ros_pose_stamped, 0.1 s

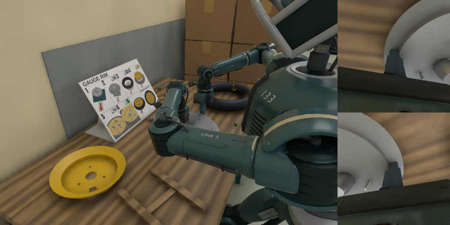R 351 -367 61, 1 3 -100, -29 -96 -3, 0. L 409 -157 60, -2 -3 -100, -27 -96 3, 0. Base. Camera 178 569 584, 31 -82 -48, -94 -34 -2
right_pose: {position: {x: 0.3511, y: -0.3666, z: 0.0605}, orientation: {x: -0.989, y: 0.148, z: -0.005, w: 0.013}}
right_gripper: {position: 0.0000}
left_pose: {position: {x: 0.4086, y: -0.1572, z: 0.0599}, orientation: {x: 0.990, y: -0.136, z: -0.010, w: 0.016}}
left_gripper: {position: 0.0000}
base: {forward: 0.0000, left: 0.0000, turn_left: 0.000}

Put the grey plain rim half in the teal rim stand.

right_pose: {position: {x: 0.3505, y: -0.3713, z: 0.0635}, orientation: {x: -0.989, y: 0.146, z: -0.008, w: 0.023}}
left_pose: {position: {x: 0.4074, y: -0.1563, z: 0.0619}, orientation: {x: 0.990, y: -0.138, z: -0.011, w: 0.029}}
base: {forward: 0.0000, left: 0.0001, turn_left: 0.000}
